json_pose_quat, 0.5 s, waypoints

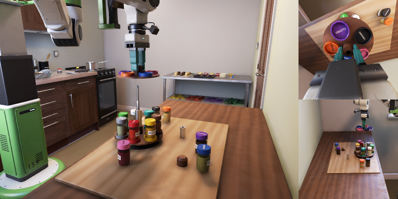R 660 20 322, 0 0 -100, 17 99 0, 33. Base. Camera 1017 -684 386, -39 89 -24, 92 40 -1
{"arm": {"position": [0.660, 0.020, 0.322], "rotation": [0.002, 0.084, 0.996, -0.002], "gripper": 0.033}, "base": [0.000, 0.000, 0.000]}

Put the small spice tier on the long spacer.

{"arm": {"position": [0.655, 0.026, 0.230], "rotation": [0.001, 0.114, 0.993, 0.000], "gripper": 0.023}}
